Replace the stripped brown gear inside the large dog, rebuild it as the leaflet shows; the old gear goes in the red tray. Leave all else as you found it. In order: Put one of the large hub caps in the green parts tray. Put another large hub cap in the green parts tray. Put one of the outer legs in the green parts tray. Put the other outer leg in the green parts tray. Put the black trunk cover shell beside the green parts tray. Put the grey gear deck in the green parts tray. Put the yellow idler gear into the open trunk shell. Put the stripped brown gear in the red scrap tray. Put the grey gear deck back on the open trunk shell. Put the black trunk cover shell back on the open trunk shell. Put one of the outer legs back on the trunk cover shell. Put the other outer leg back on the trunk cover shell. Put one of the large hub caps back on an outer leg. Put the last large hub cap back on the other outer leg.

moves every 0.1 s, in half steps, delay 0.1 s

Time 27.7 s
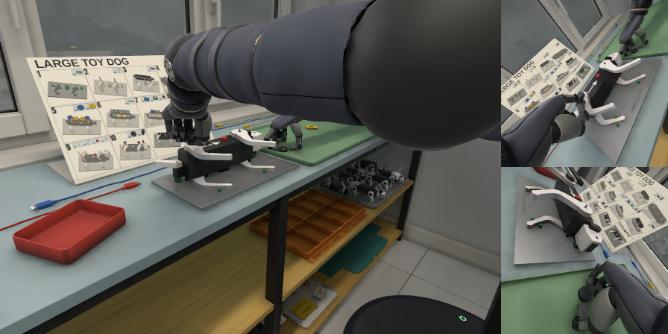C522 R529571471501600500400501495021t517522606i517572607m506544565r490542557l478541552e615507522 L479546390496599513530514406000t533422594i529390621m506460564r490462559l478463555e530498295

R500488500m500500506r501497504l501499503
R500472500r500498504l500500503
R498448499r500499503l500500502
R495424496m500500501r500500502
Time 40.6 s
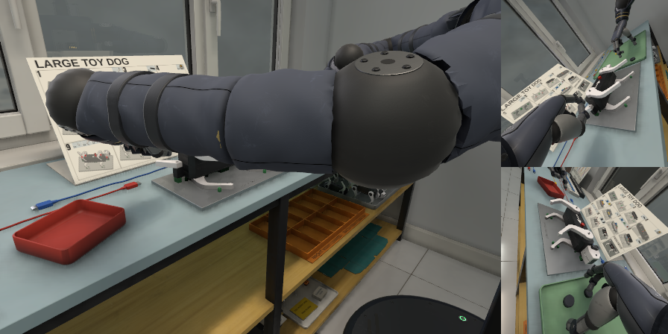C522 R541552460500600501400500495081t517495624i520601625m505580623r490540566l479539559e617501524 L463547378502593537497537407000t533422594i529390621m506460564r490462559l478463555e529508303

Ri502503499
hold
R497492497t499508502i500491501m500492500
R491482495t500511501i500485501m500488500
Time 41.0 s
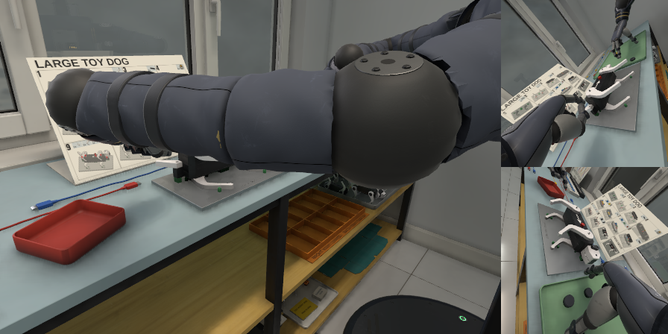C522 R541552460500600501400500495096t515488623i524606624m506606625r490540566l479539559e617501524 L463547378502593537497537407000t533422594i529390621m506460564r490462559l478463555e529508303

R478468486500498500500t500512501i500486501m500489500e470486498
R461450475500494500500t500511500i500489500m500489500
R442442463500492500500t500511500i500491500m500488500
R424448453500492500500t500510500i500497500m500494500
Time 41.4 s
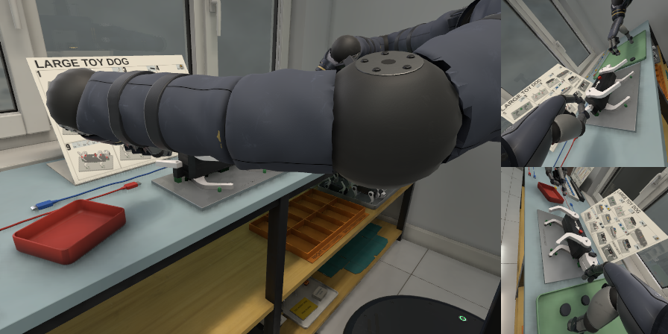C522 R537545456500600500400500493073t515502625i523589626m506592626r490540566l479539559e610498523 L463547378502593537497537407000t533422594i529390621m506460564r490462559l478463555e529508303

R414462447500490500500t500503500i500497500m500495500
R409478443500488500500t500503500
R406490443500488500500
R405496442499490502500t500501500
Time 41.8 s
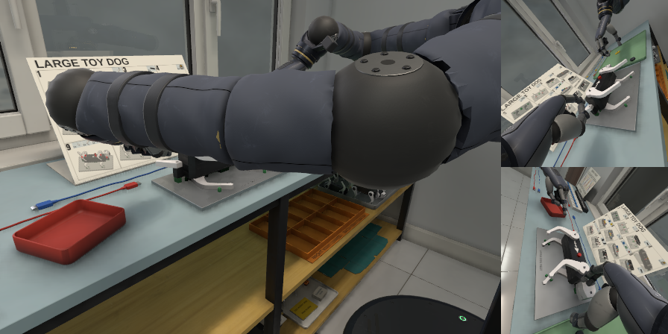C522 R519537445500600500401501485058t515510625i523583626m506583626r490540566l479539559e590497514 L463547378502593537497537407000t533422594i529390621m506460564r490462559l478463555e529508303

R405500442499492502500t500503500i500498500m500497500e420496437
R406500440500490503500t499500500i501500500m501500500
R406500440500490503500
R405500442500492503500t500499500i500501500m500501500
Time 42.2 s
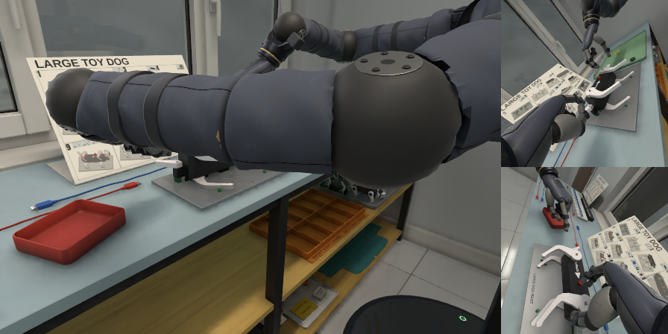C522 R499536432501600500403501477054t515512625i524582626m506581626r490540566l479539559e573497500 L463547378502593537497537407000t533422594i529390621m506460564r490462559l478463555e528508303

R409500446500492503500
R418502451500492503500
R435502460500494503500
R453504472499496502500
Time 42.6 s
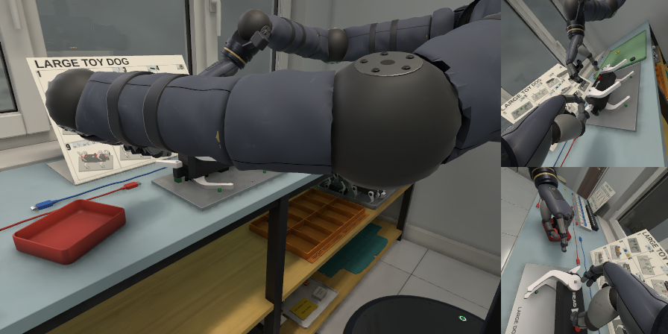C522 R480536419501600500404501471056t515511625i524582626m506582626r490540566l479539559e560496483 L463547378502593537497537407000t533422594i529390621m506460564r490462559l478463555e529508303

R471508485
R488514495
R497514500
hold
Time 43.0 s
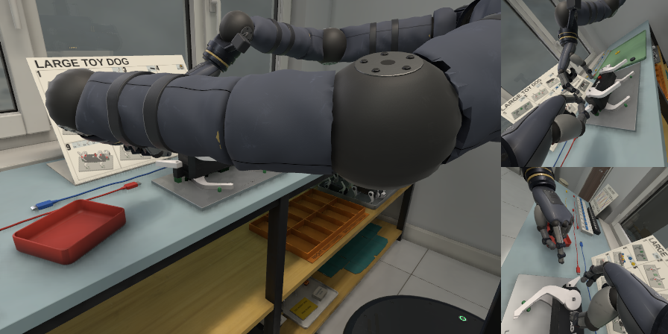C522 R473538415501600500405501469056t515511625i524582626m506582626r490540566l479539559e556497475 L463547378502593537497537407000t533422594i529390621m506460564r490462559l478463555e528508303

R500504500
hold
hold
hold
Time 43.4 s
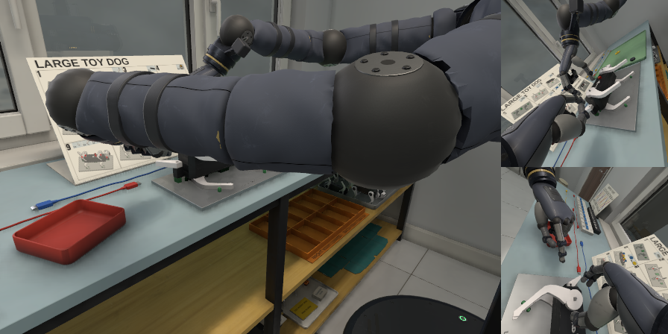C522 R472539415500600500405500469056t515511625i524582626m506582626r490540566l479539559e557498475 L463547378502593537497537407000t533422594i529390621m506460564r490462559l478463555e529508303

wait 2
R500508503
R500518503502498501500e502500504
R500528503
R502532501
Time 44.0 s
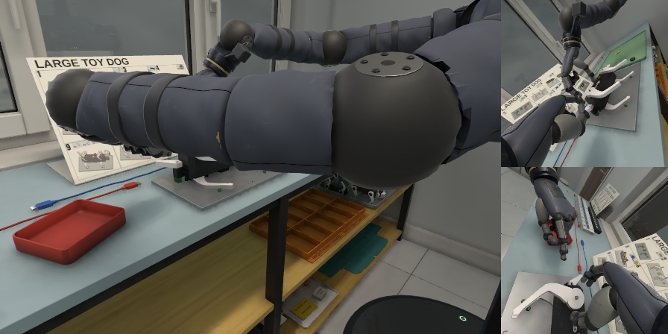C522 R472542415500600500405500468056t515511625i524582626m506582626r490540566l479539559e557498475 L463547378502593537497537407000t533422594i529390621m506460564r490462559l478463555e529508303

R502528501
R500518500
hold
hold
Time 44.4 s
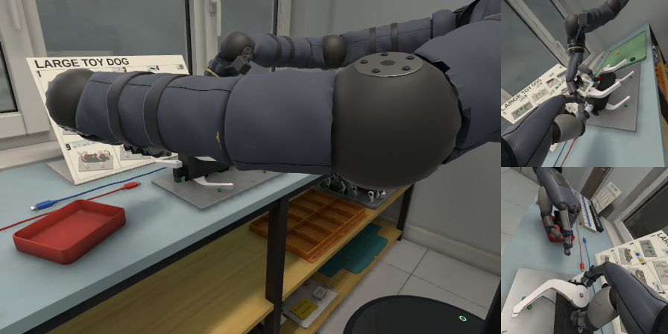C522 R472547415500600500405500468056t515511625i524582626m506582626r490540566l479539559e557501475 L463547378502593537497537407000t533422594i529390621m506460564r490462559l478463555e528508303

R500500500t500504500i500496500m500495500
Rt500511500i500488500m500488500
Rt500512500i500488500m500488500
Rt500505500i500494500m500494500
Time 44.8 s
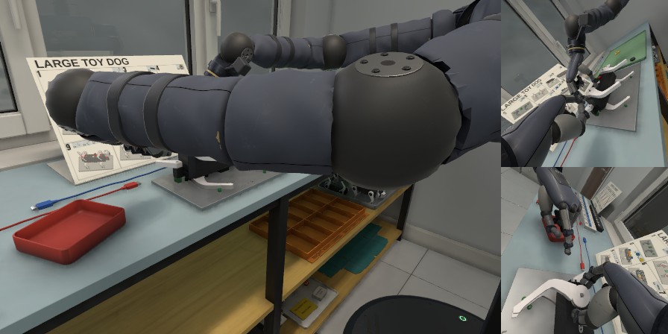C522 R472547416500600500405500468041t515518625i524575626m506574626r490540566l479539559e557501475 L463547378502593537497537407000t533422594i529390621m506460564r490462559l478463555e528508303

Rt500500499m500499499
Rt501508498i499495499m500496498r500500499l500500499
Rt501517496i499491498m500492497r500500497l500500497
Rt502522495i499488497m500490497
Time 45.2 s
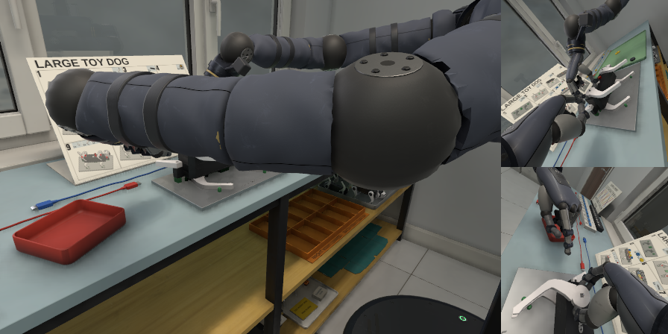C522 R472547416500600500405500468036t515520624i524572626m506571625r490540565l479539559e557501475 L463547378502593537497537407000t533422594i529390621m506460564r490462559l478463555e528508303

Rr500500497l501500497
R502502501498500499500t502521495i499488497m500490497r500500497
R500504500498500496500l501501498
R500498500r500500497l500500498
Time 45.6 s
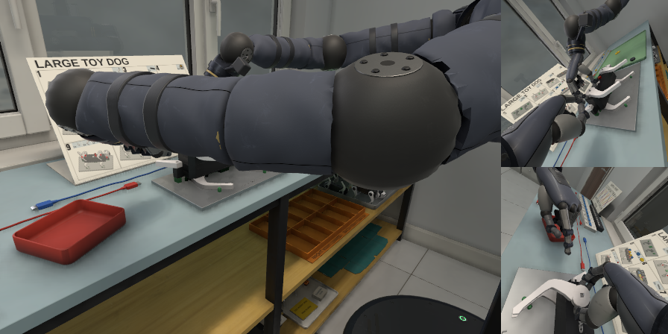C522 R472548416500600500405500469034t515521624i524571625m506570625r490540561l479539555e557501475 L463547378502593537497537407000t533422594i529390621m506460564r490462559l478463555e528508303

R501488498
R501478498r500501497l500500498
R500470500
R502462501500500503500
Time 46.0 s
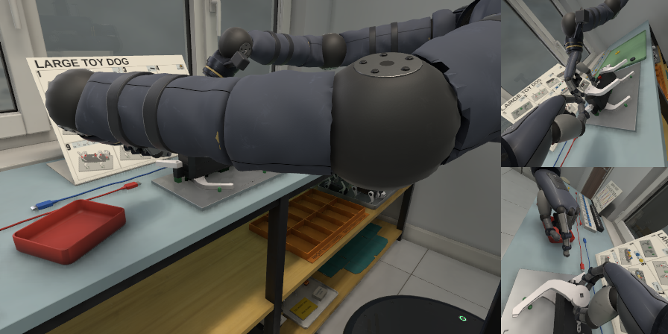C522 R473545415501600500405501468034t515521624i524571625m507570625r491541558l479540553e557500475 L463547378502593537497537407000t533422594i529390621m506460564r490462559l478463555e528508303

R502460501r499501499l500501499
R500468500502500501500
R500480500
Rt503522494r500501499l500501499
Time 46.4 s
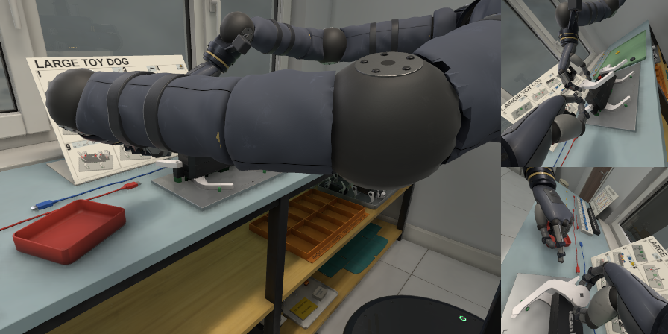C522 R473537415500600500405500468034t515521624i524571625m507570625r490542557l479541552e557496475 L463547378502593537497537407000t533422594i529390621m506460564r490462559l478463555e528508303

hold
R500498500
hold
R502498501
R509500508
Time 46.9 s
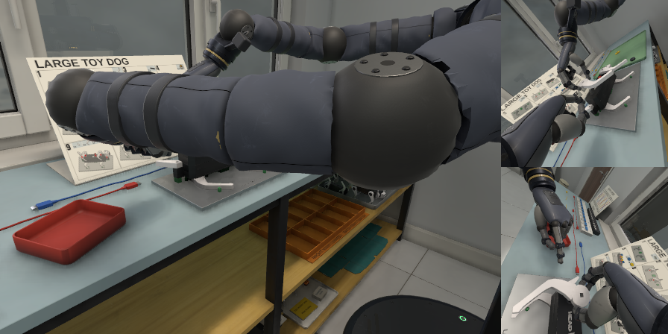C522 R473537415500600501405500468034t515521624i524571625m507570625r490542556l478542551e556496475 L463547378502593537497537407000t533422594i529390621m506460564r490462559l478463555e528508303

R520502520
R538502538
R555500555500502500500e541502572
R569502570e552502581
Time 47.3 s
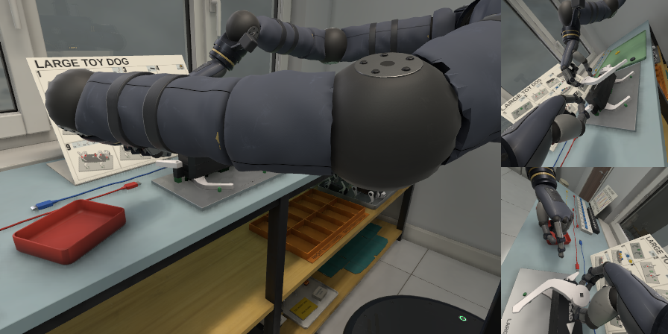C522 R477537420500600501405500468034t515521624i524571625m507570625r490542556l478542551e559497481 L463547378502593537497537407000t533422594i529390621m506460564r490462559l478463555e528508303

R575502575500502500500e563502586
R580504576498502499500
R580504576500502497500
R578502578500502497500
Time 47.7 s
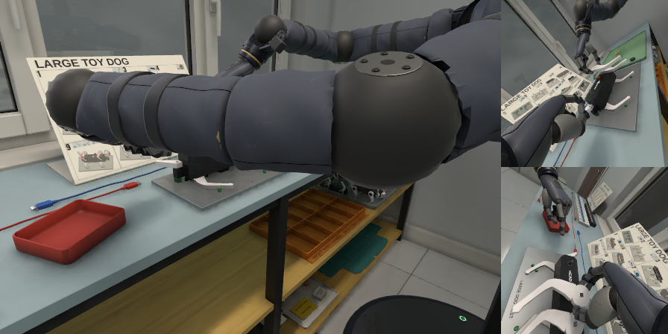C522 R492538436499600500405499470034t515521624i524571625m507570625r490542556l478542551e572497500 L463547378502593537497537407000t533422594i529390621m506460564r490462559l478463555e529508303

R578502578500504497500
R578506578
R577512576500502500500e598494555
R577518576500502500500e603492549
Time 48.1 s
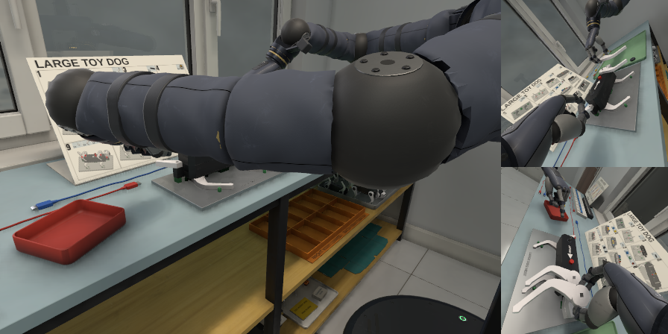C522 R509538453500600500404500473034t515521624i524571625m507570625r490542556l478542551e591498514 L463547378502593537497537407000t533422594i529390621m506460564r490462559l478463555e528508303

R575524575e599492538
R574534574500502497500
R572540570
R569546567498502499500
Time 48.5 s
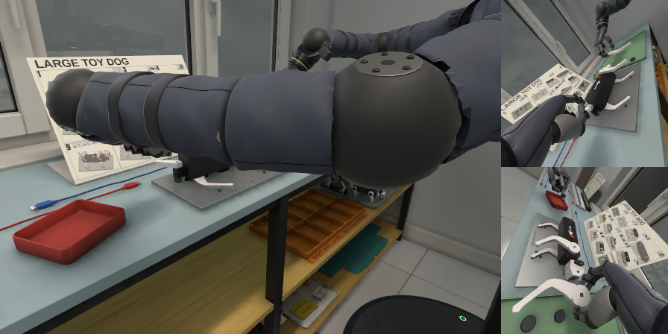C522 R525544469500600501403500474034t515521624i524571625m507570625r490542556l478542551e613497524 L463547378502593537497537407000t533422594i529390621m506460564r490462559l478463555e528508303

R564550563500504500500
R551556551
R534558534
R517556517
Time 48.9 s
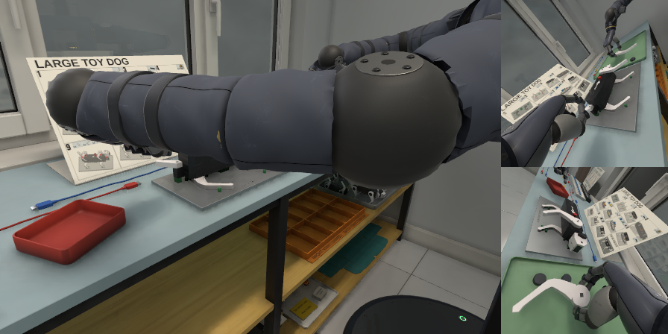C522 R538555483500600500403500476034t516521624i524571625m507570625r490542556l478542551e632495526 L464547378502593537497537407000t533422594i529390621m506460564r490462559l478463555e528508303

R506550505
R502536501
R500522500t502516497i498490498m499493498
R500510500t501505499i499497499m500498499
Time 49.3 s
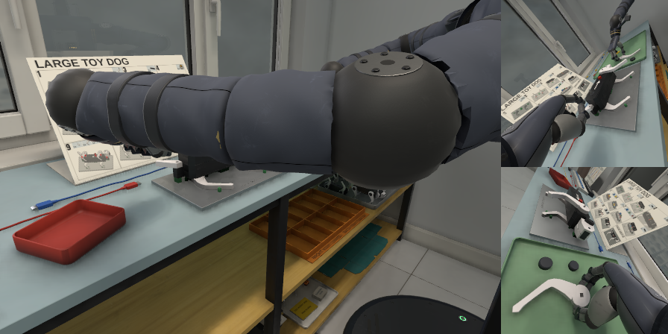C522 R540565485500600500403500476034t515521624i524571625m507570625r490542556l478542551e633497526 L463547378502593537497537407000t533422594i529390621m506460564r490462559l478463555e528508303

Rt500499500i500501500m500501500
Rt500498500i501502500m500502500
Rt500497500i500503500m500503500
Rt500496500i500504500m500504500
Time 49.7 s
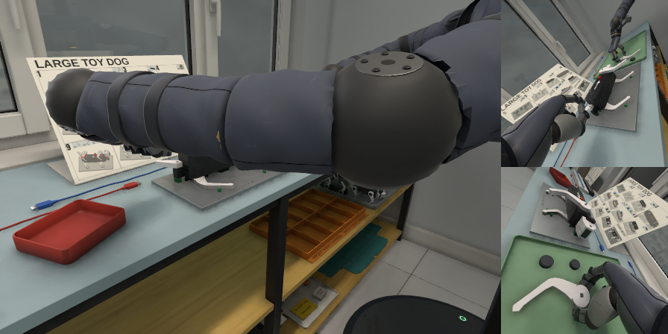C522 R540566485500600500403500476038t515519624i524573625m506572625r490542556l478542551e633497526 L463547378502593537497537407000t533422594i529390621m506460564r490462559l478463555e528508303

Rt500491500i500510500m500510500r500500503l500499504
Rt500494500i500509500r500499504l500499503
Ri499508500r500498507l501498506
Ri499502500l500499503
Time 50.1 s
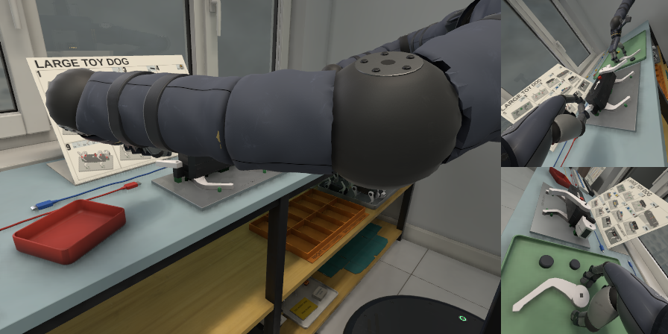C522 R540566485500600501403500476054t515512624i524582625m506581625r490542559l478541554e633497526 L463547378502593537497537407000t533422594i529390621m506460564r490462559l478463555e528508303

Ri500499500r500499505l500500503
Rr500500502l500500502
Rr500500502l501499502
Ri500499500l501500501
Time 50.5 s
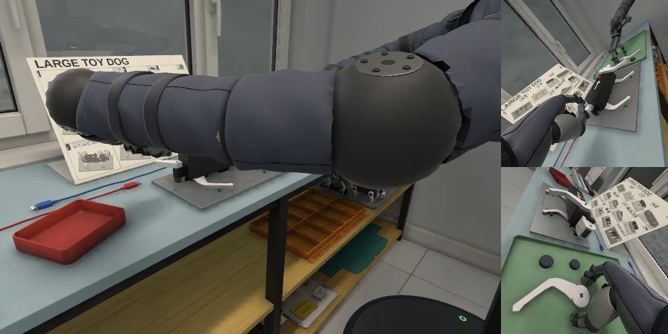C522 R540566485500600501403500476056t515511624i524583625m506582625r490540565l478540558e633497526 L463547378502593537497537407000t533422594i529390621m506460564r490462559l478463555e528508303

Rl501500501
R500498500l500500501
R500490500
R498476499
R498454496
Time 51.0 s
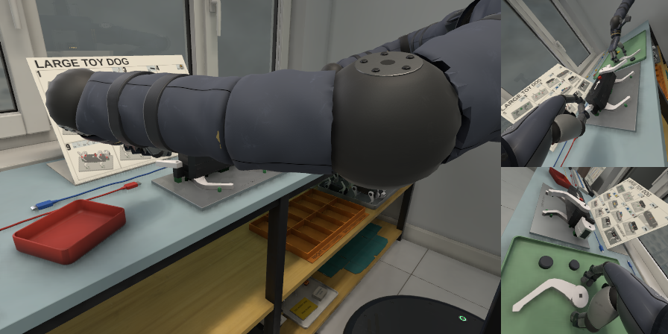C522 R540565485500600500403500476056t515511624i524582625m506582625r490540566l479539560e633497526 L463547378502593537497537407000t533422594i529390621m506460564r490462559l478463555e528508303

R494438492
R480438480
R463442466500498500500e453498499
R448446453e433500498
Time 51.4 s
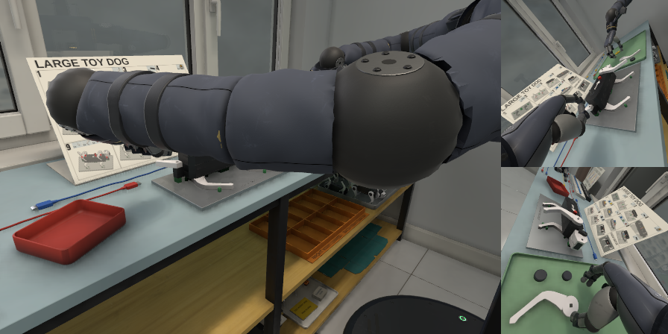C522 R537553482500600500403500476056t515511624i524582625m506582625r490540566l479539560e632495526 L464547378502593537497537407000t533422594i529390621m506460564r490462559l478463555e528508303

R439446445500496500500
R436452437
R433458434500496500500
R430466432500496500500
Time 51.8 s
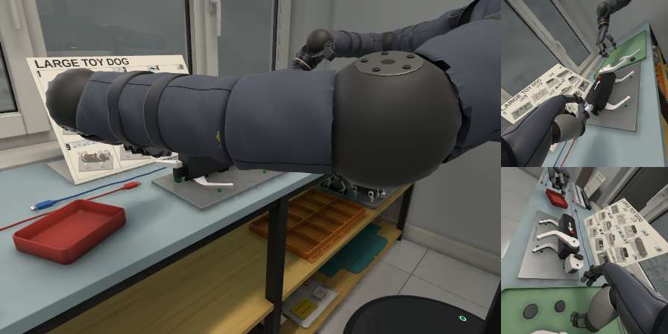C522 R524542469500600500404500473056t515511624i524582625m506582625r490540566l479539560e615496524 L463547378502593537497537407000t533422594i529390621m506460564r490462559l478463555e528508303

R427474432500496500500
R425482431500496500500e403496459
R428490430 Le498496499
R436494437502498501500
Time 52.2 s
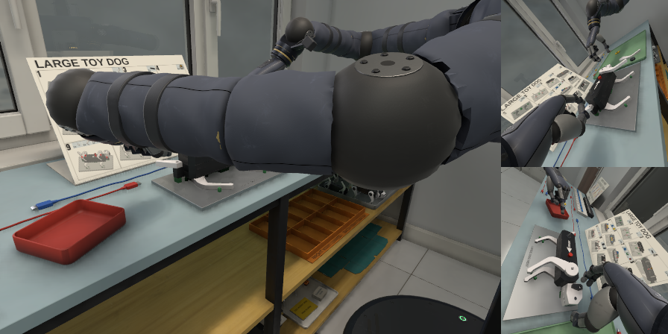C522 R509537454501600500404501470056t515511624i524582625m506582625r490540566l479539560e594497516 L463547378502593537497537407000t533422594i529390621m506460564r490462559l478463555e529508303

R445498447500498503500
R460504463499498502500
R474508475
R488512487
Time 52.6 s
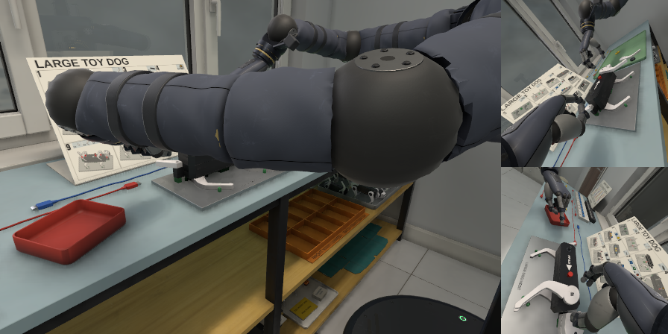C522 R498537444501600500405501469056t515511624i524582625m506582625r490540566l479539560e580497507 L463547378502593537497537407000t533422594i529390621m506460564r490462559l478463555e528507303

R497514495
R500510500
hold
hold
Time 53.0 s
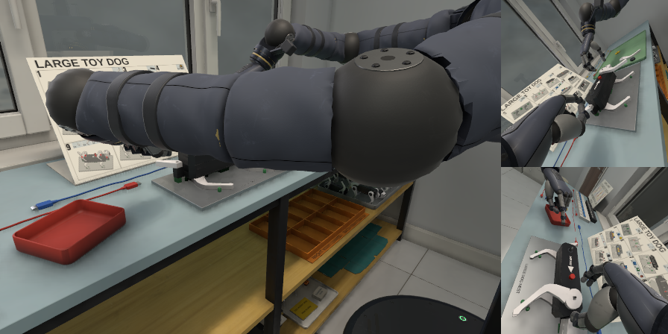C522 R497539443500600500405500469056t515511624i524582625m506582625r490540566l479539560e578498505 L463547378502593537497537407000t533422594i529390621m506460564r490462559l478463555e528507303

R500500500
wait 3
R500508500
R500520500502498501500
R500530500
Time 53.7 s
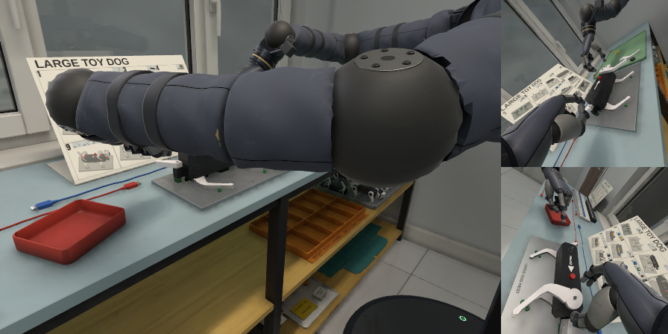C522 R497541443500600500405500469056t515511624i524582625m506582625r490540566l479539560e578499505 L463547378502593537497537407000t533422594i529390621m506460564r490462559l478463555e528507303

R500534500
R500528500
R501518498
R501510498
